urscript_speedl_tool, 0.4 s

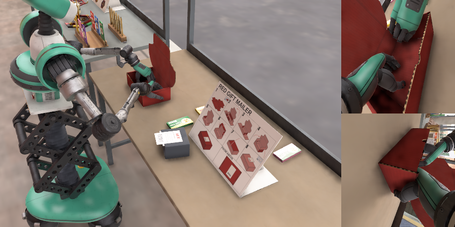R -58 1080 1550, 74 63 22, -38 12 92, 12, tips 13 34 123, 21 61 124, 4 61 124, -12 60 122, -28 62 109. L -149 1093 1678, 1 100 1, -93 0 36, 45, tips 15 -17 125, 21 -78 126, 4 -77 125, -13 -79 121, -27 -80 109. Base. Camera 1111, 0 61 79, 100 0 0

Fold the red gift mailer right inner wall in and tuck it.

speedl(in_tool([-0.032, -0.005, -0.025, 0.00, 0.00, 0.00]), a=5) # right
rq_move(255) # right
set_thumb([0.007, 0.052, -0.027]) # right
set_index([-0.003, -0.027, -0.010]) # right
set_middle([0.000, -0.015, -0.006]) # right
set_ring([0.000, -0.005, 0.000]) # right
set_little([0.000, -0.005, 0.000]) # right
speedl(in_tool([0.000, 0.000, 0.000, 0.00, 0.00, 0.00]), a=5) # left
rq_move(142) # left
set_thumb([-0.001, 0.004, -0.002]) # left
set_index([0.000, 0.001, -0.003]) # left
set_middle([0.000, 0.000, 0.000]) # left
set_ring([0.000, 0.000, 0.000]) # left
set_little([0.000, 0.000, 0.000]) # left
set_base([0.000, 0.000, 0.000])
